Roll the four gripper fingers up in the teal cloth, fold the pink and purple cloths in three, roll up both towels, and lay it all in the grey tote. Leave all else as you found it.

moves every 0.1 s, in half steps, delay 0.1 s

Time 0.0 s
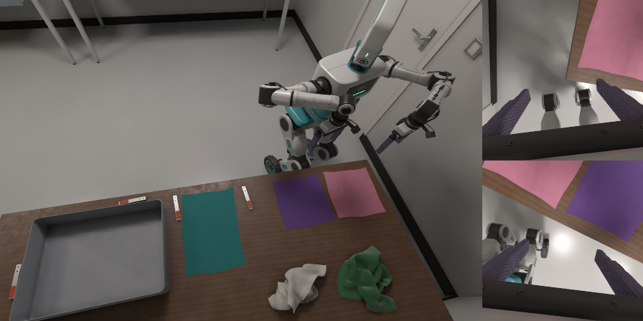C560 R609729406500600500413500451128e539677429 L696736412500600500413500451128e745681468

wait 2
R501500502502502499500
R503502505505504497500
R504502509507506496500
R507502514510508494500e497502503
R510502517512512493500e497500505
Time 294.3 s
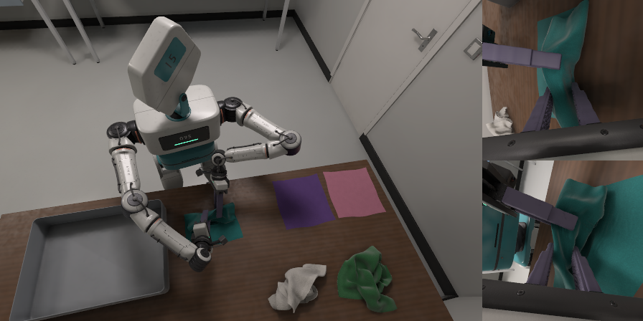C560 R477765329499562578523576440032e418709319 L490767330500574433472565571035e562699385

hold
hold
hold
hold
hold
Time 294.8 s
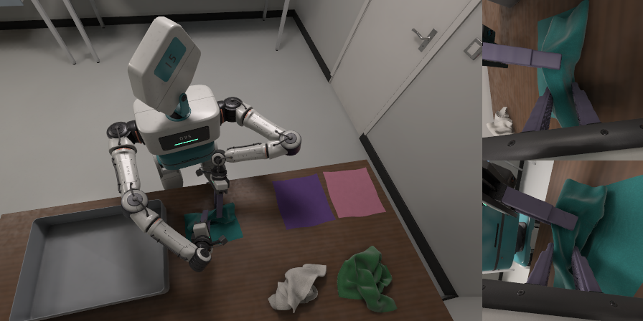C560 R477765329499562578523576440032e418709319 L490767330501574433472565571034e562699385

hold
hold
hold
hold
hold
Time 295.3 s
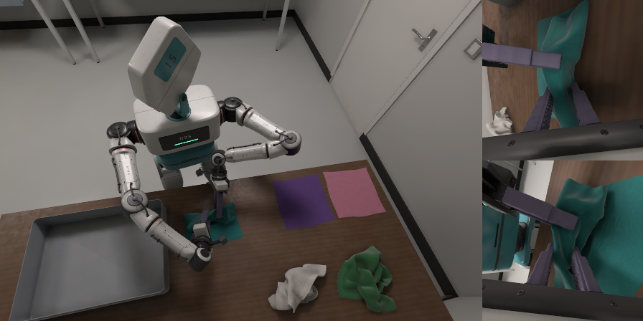C560 R477765329499562578523576440032e418709319 L490767330500574433472564571035e562699385

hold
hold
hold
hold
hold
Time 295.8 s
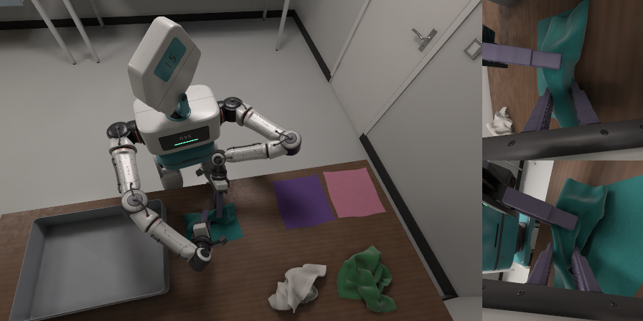C560 R477765329499562578523576440032e418709319 L490767330500574433472564571035e562699385

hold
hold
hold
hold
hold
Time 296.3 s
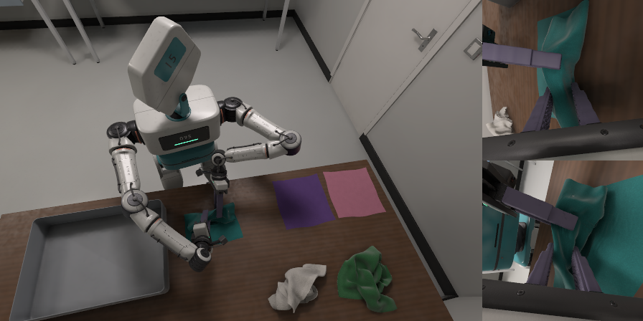C560 R477765329499562578523576440032e418709319 L490767330500574433472565571035e562699385

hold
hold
R500498500502500499510
R500496500502500499505
hold
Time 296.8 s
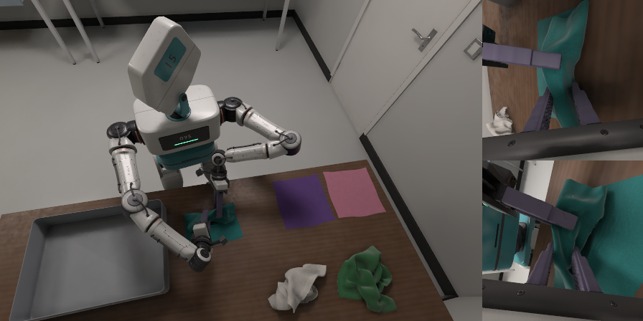C560 R477765329499562579523577440038e418709319 L490767330500574433472564571034e562699385

hold
hold
hold
hold
hold
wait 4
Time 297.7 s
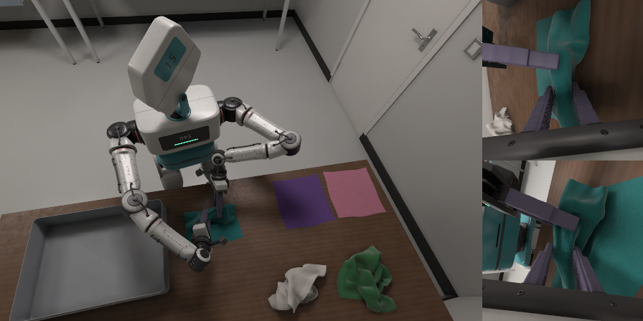C560 R477765329499562579524577440037e418709319 L490767330501574433472564571034e562699385

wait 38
R500500500500500500513
R500500498
R501498496500500500520
R504494491
R505488487498500500519 L500502500501500502500
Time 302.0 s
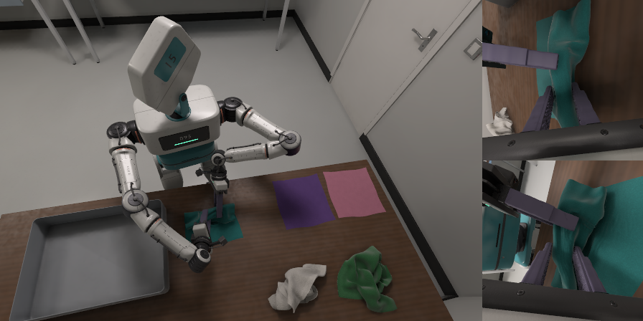C560 R478764328499562579523577440057e420709319 L490767330501574433472564571034e562699385

R504488491490500498500e493472496 L500502502509500504500e502502507
R501490494481500493500 L499504504518500509500e511488515
R501492496476500490500 L499506506526500513500
R500492498472500489504 L498506508530500514500
R500494500470500488500 L498508508532500514500
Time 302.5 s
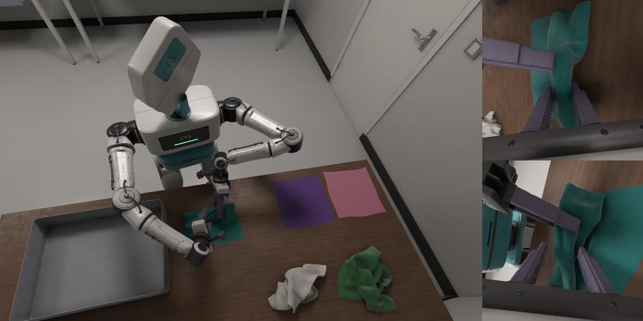C560 R478761326503575566528563428064e411698317 L489768331495585447469549581034e563696388

R500494502468500488500 L498508508532500514500
R499498504468500488500 L496510507533500515500
R499500506468500486500e450452502 L496512509533500515500
R497502505474500489500 L496510509528500513500
R497502505480500491500 L496508507522498512500
